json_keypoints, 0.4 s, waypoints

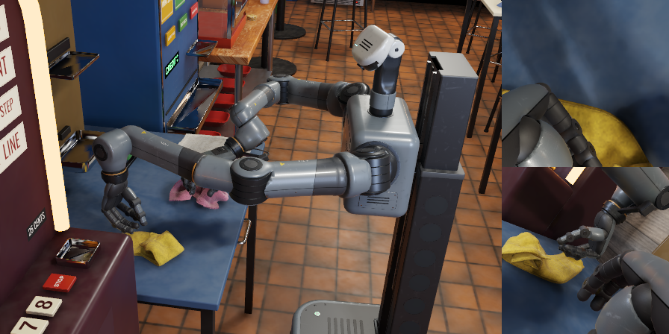R 518 73 835, 34 25 -90, 74 53 43, 48, tips 17 14 123, 26 79 125, 6 79 124, -16 80 121. L 658 237 818, -62 25 -75, -70 26 67, 2, tips 10 -16 122, 22 -29 114, 6 -40 119, -13 -47 121. Base. Camera 279 1497 1705, 6 -87 -48, -100 -9 3
{"right": {"points": [477.1, 42.3, 943.5, 492.8, 54.8, 820.3, 543.1, 90.9, 849.4], "thumb": [17.2, 14.3, 123.5], "index": [26.5, 79.3, 124.8], "middle": [5.6, 79.1, 124.0], "ring": [-15.5, 79.6, 121.1]}, "left": {"points": [732.1, 207.1, 907.8, 650.1, 239.9, 825.8, 665.7, 234.2, 811.0], "thumb": [9.6, -15.9, 122.4], "index": [22.0, -28.8, 114.4], "middle": [5.6, -40.3, 119.3], "ring": [-12.6, -47.3, 121.3]}, "base": [0.0, 0.0, 0.000]}

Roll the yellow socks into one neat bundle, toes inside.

{"right": {"points": [476.7, 42.3, 943.4, 492.4, 54.7, 820.2, 542.9, 91.0, 849.4], "thumb": [17.0, 14.2, 123.4], "index": [26.0, 79.2, 125.4], "middle": [5.6, 78.6, 123.9], "ring": [-15.6, 79.6, 121.0]}, "left": {"points": [721.9, 212.3, 923.1, 638.9, 246.1, 840.6, 670.1, 234.2, 815.0], "thumb": [16.7, -23.1, 123.6], "index": [25.1, -67.0, 124.8], "middle": [5.6, -69.4, 124.7], "ring": [-14.7, -70.2, 121.8]}}
